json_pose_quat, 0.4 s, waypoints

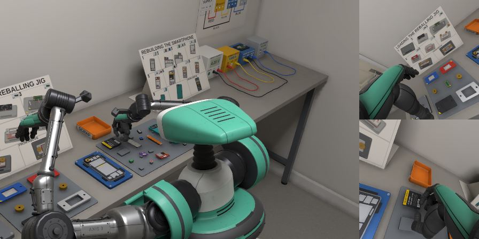R 588 -141 50, -3 10 -99, 97 -25 -5, 10, tips 17 29 107, 18 65 108, 6 43 74, -10 40 66, -21 39 60. L 458 301 281, 0 0 -100, -100 0 0, 96, tips 15 12 123, 21 -106 124, 4 -106 125, -13 -107 122, -28 -104 102. Base. Camera -490 939 1055, 51 -70 -50, -75 -65 12
{"right": {"position": [0.588, -0.141, 0.050], "rotation": [0.048, -0.791, -0.610, -0.018], "gripper": 0.010, "thumb": [0.017, 0.029, 0.107], "index": [0.018, 0.065, 0.108], "middle": [0.006, 0.043, 0.074], "ring": [-0.010, 0.040, 0.066], "little": [-0.021, 0.039, 0.060]}, "left": {"position": [0.458, 0.301, 0.281], "rotation": [0.001, 0.707, -0.707, 0.000], "gripper": 0.096, "thumb": [0.015, 0.012, 0.123], "index": [0.021, -0.106, 0.124], "middle": [0.004, -0.106, 0.125], "ring": [-0.013, -0.107, 0.122], "little": [-0.028, -0.104, 0.102]}, "base": [0.000, 0.000, 0.000]}

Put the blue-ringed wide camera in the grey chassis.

{"right": {"position": [0.582, -0.261, 0.041], "rotation": [-0.001, -0.847, -0.531, -0.002], "middle": [0.006, 0.043, 0.075], "ring": [-0.010, 0.040, 0.065]}, "left": {"position": [0.457, 0.301, 0.281]}}
